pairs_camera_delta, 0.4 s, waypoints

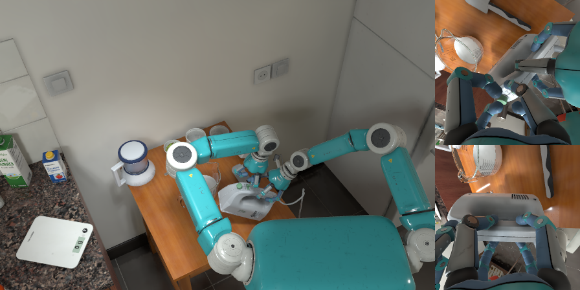R 163 173 1685, -59 58 56, 66 75 -9, 44, tips 0 -29 122, 28 0 122, 0 28 122, -30 0 123. L 114 121 1650, -21 66 72, 97 5 25, 6, tips 0 0 123, 19 0 91, 0 -19 91, -19 0 91. Base. Camera 1561, -3 -66 -75

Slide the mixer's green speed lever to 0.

R: position x=+0 y=-2 z=-2 rotation rx=-0.1 ry=-0.8 rz=+0.7 grip=-15 thumb thumb_x=+0 thumb_y=+30 thumb_z=-16 index index_x=-40 index_y=+1 index_z=-28 middle middle_x=+1 middle_y=-41 middle_z=-28 ring ring_x=+42 ring_y=+1 ring_z=-29 | L: position x=-4 y=+5 z=+5 rotation rx=+0.0 ry=-0.1 rz=-0.1 thumb thumb_x=+0 thumb_y=+0 thumb_z=+0 index index_x=+0 index_y=+0 index_z=+0 middle middle_x=+0 middle_y=+0 middle_z=+0 ring ring_x=+0 ring_y=+0 ring_z=+0
